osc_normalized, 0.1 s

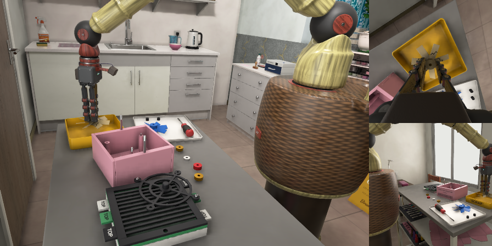R 801 -47 86, 0 1 -100, -6 -100 -1, 28. Camera 510 848 434, -4 -93 -37, -100 2 7

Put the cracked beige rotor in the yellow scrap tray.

[-0.007, -0.010, -0.056, -0.001, 0.001, -0.014, 0.62]
